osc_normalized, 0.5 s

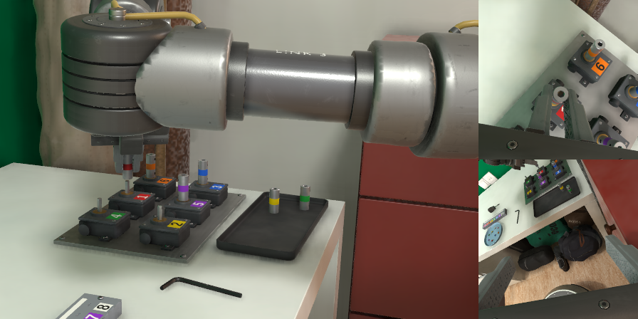R 452 78 1020, -8 81 -59, 93 -16 -34, 110. L 397 757 811, 56 23 -80, 38 -93 0, 15. Camera -583 427 1098, 95 15 -26, 16 -99 3

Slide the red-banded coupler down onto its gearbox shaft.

[0.000, 0.000, 0.000, 0.000, 0.000, 0.000, -1.00, -0.004, 0.005, -0.032, 0.000, 0.000, 0.000, 1.00]
